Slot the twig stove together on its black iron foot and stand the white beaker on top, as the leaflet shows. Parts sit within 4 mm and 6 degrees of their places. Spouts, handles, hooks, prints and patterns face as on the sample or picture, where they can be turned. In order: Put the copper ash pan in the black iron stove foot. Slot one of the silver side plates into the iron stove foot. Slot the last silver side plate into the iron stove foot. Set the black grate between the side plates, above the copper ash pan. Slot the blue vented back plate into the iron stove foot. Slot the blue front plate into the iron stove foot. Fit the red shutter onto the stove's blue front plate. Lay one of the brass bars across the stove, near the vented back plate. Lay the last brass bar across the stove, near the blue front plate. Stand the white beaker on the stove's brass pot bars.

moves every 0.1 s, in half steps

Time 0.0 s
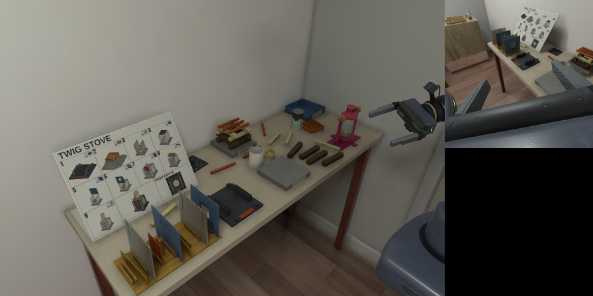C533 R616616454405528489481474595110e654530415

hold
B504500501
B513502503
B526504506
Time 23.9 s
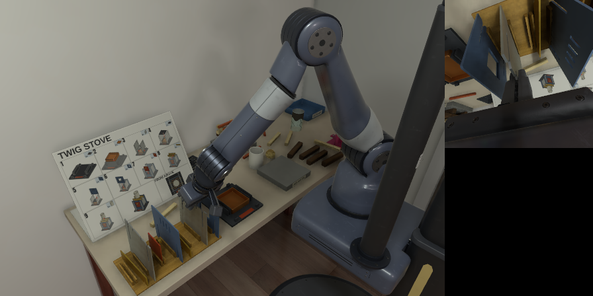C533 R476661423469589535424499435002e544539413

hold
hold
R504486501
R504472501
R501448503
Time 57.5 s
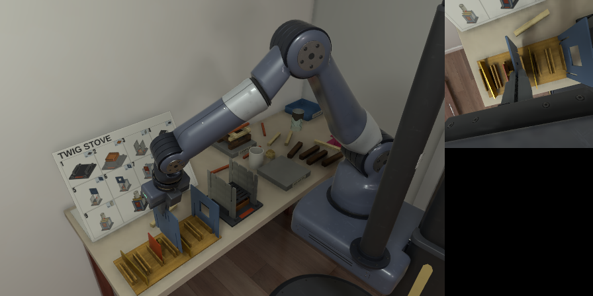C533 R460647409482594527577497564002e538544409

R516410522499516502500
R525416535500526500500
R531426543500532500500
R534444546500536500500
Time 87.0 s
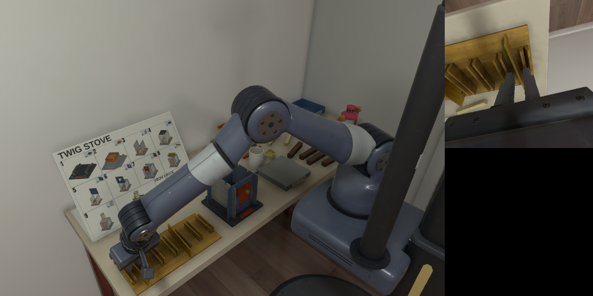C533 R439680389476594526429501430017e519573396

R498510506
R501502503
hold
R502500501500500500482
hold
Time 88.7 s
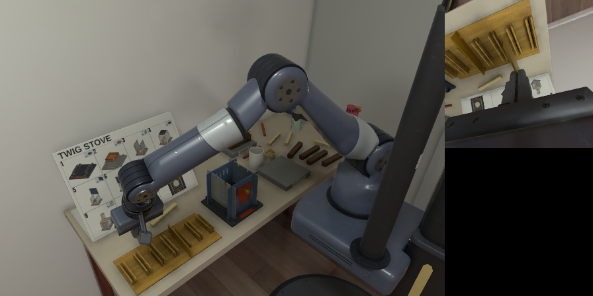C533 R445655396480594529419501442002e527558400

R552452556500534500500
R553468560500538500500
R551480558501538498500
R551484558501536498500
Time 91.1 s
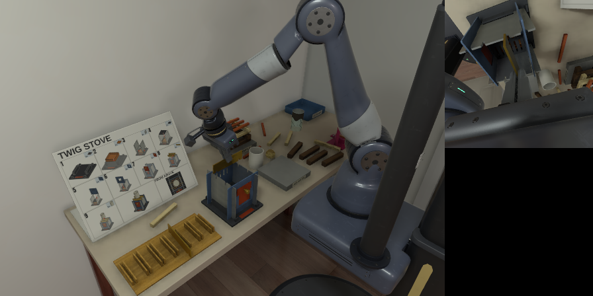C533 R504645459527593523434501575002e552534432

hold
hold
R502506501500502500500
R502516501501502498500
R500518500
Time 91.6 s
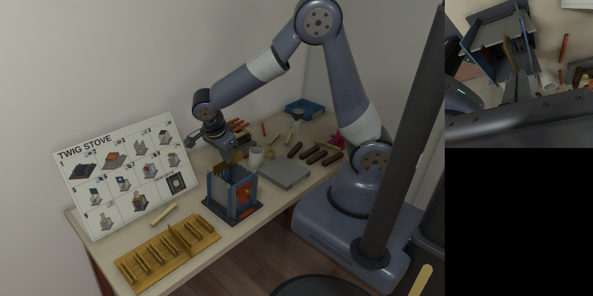C533 R504646459528593523435501576002e550535432

R501518498
R503518499
R504518501
R502516501
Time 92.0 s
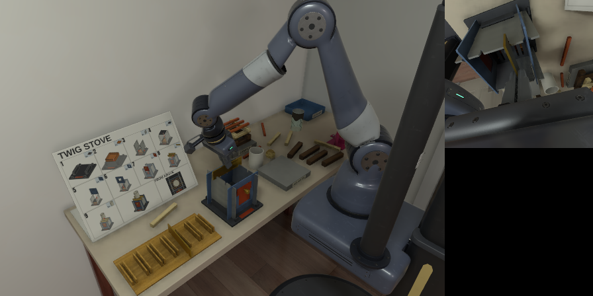C533 R504651458528593523434501575002e548536433

R502514501
R502508501
hold
hold
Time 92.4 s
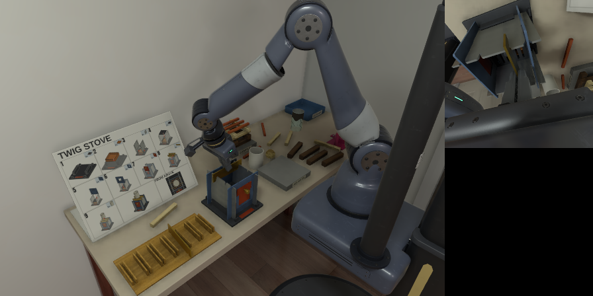C533 R504653458528593523434501575002e546537433

R502500501500500500512
hold
hold
hold
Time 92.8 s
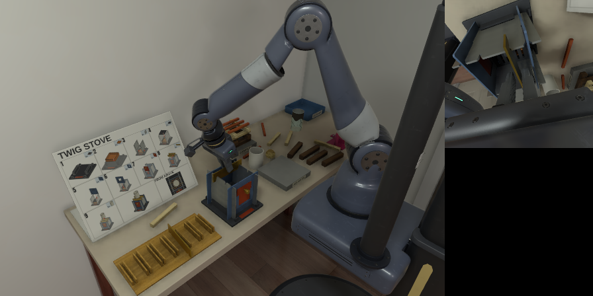C533 R504653458528593523434501575014e546537433

R501492498
R497480495
R491466489500496500500
R480454477500488500500
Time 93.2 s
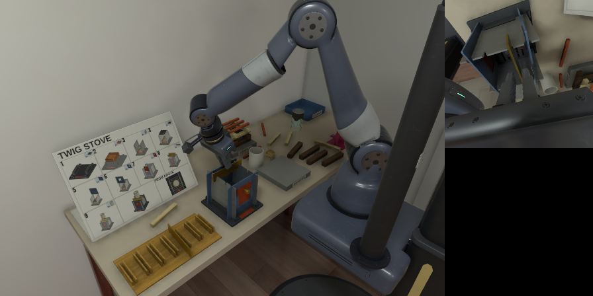C533 R502648456528593524433501574014e548536432

R475462465499478502504
R475484459499470502500
R475504459500464500500
R473512458500460500500
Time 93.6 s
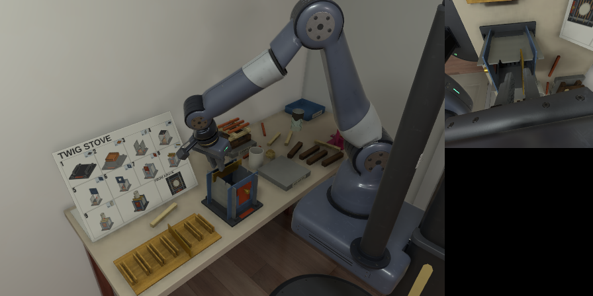C533 R496645447521593530417501556018e549535427

R475512459499462502500
R476512457497462501500
R476514457497462501500
R475514459499462502500
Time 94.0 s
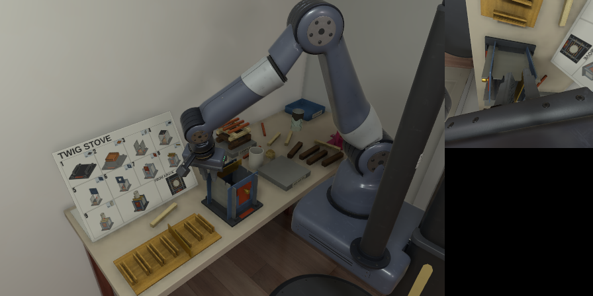C533 R490648438511594533404501529018e547536422

R477514459500462500500
R476514457498462499500
R476512457497462501500
R476512457497462501500
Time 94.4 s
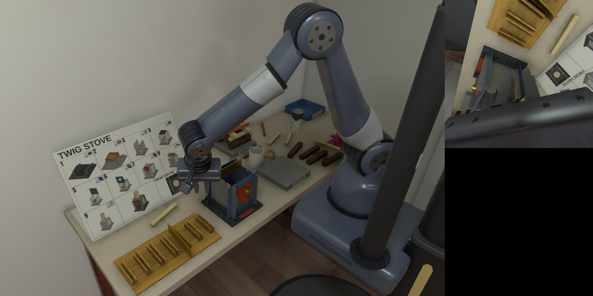C533 R484652429501594534400501500018e545538417

R476514457498462499500
R474514456500462500500
R476512457499462502500
R476514455497462501500
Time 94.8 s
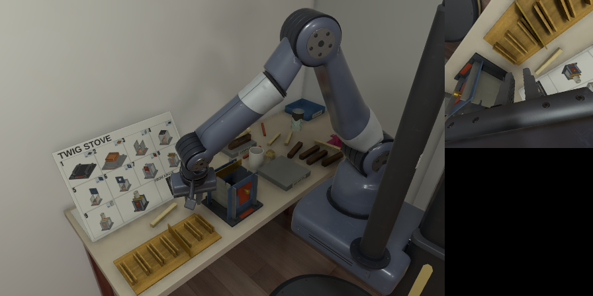C533 R478655419491594533404501471018e543540413

R476520457498462499500
R473528458498462499500
R473542465498464499500
R474560475500470500500
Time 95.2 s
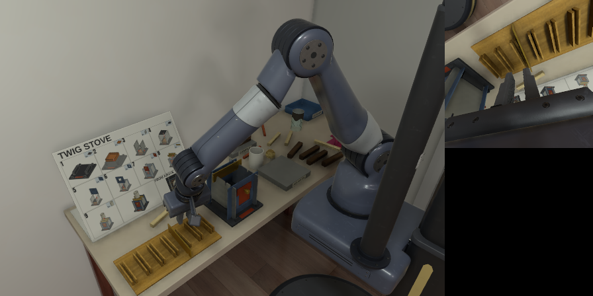C533 R471663410484595528416502446018e539544409

R479560487499478502500
R489544496
R497526503
R499510502500500500500
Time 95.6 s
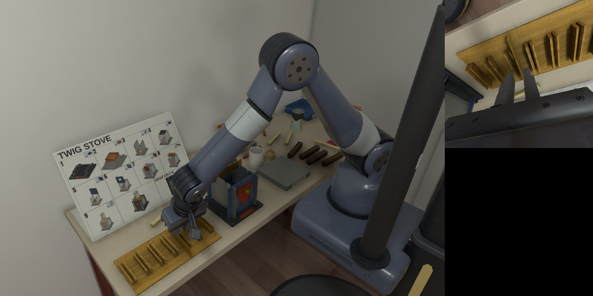C533 R469672410481595527420501440018e533550407

hold
hold
hold
R501508504
R498520508
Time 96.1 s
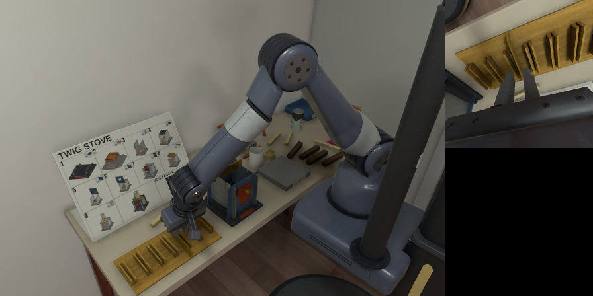C533 R469672409481595527420501440018e532550407

R495528509
R495532511
R495528509
R496522505
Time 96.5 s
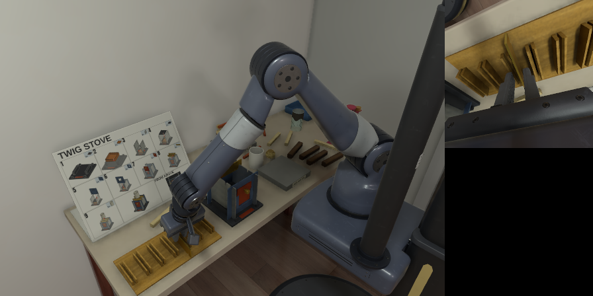C533 R467679412482595527420501440018e528555407

R499510504
R501502503
hold
R502498501500498500482
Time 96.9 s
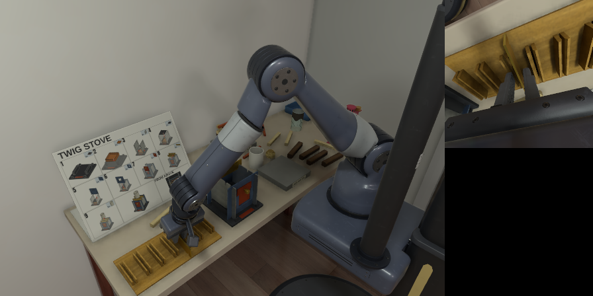C533 R467681412481595527420501440018e527556407

hold
hold
hold
hold
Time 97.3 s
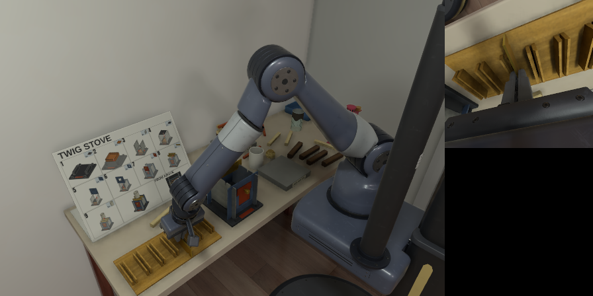C533 R467681412481595527420501440002e527556407

hold
R502486501
R502472501
R502452501
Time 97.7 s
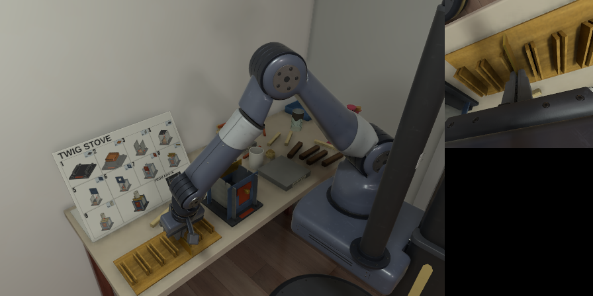C533 R467678412481595527420501440002e528554407

R504432501500502500500
R507414504500504500500
R510404509500508500500
R519404519500518500500
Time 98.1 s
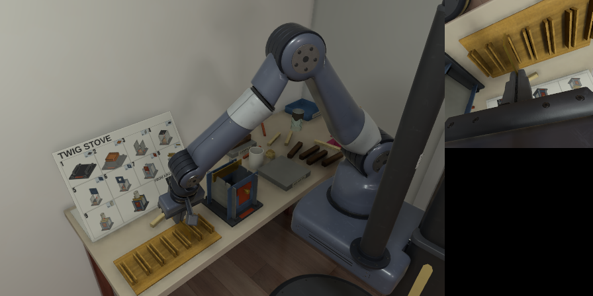C533 R468661413482595527418501442002e538544410

R530414526500526500500
R534430532500532500500
R536444534500536500500
R537456535500536500500
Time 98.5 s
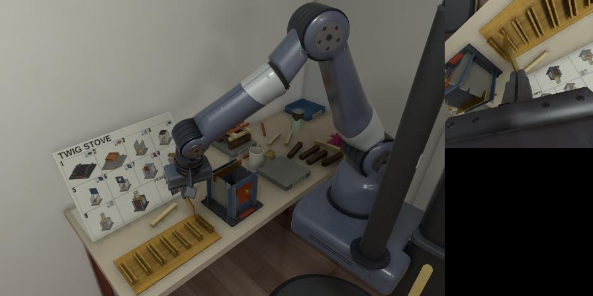C533 R475645419489595530407501463002e548536414

R539466535500536500500
R539474535500536500500
R537478535500536500500
R537480535500536500500
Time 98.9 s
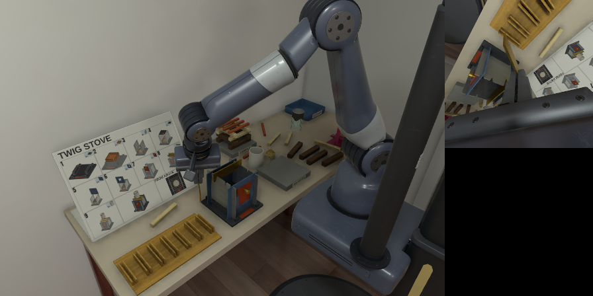C533 R482639426496595532401500486002e554533417

R540486533501536498500
R538488533501536498500
R536488532500536500500
R540488533500536500500
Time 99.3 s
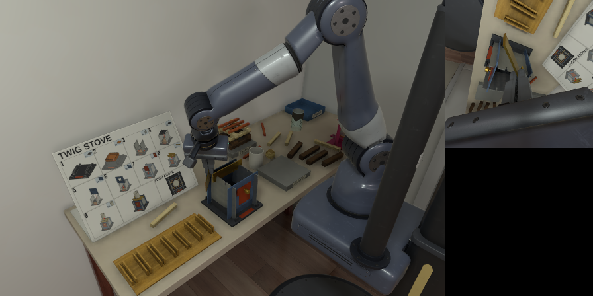C533 R491636434506595532402501517002e557531420

R540490533500536500500
R538490533500536500500
R538488533500536500500
R538490533500536500500
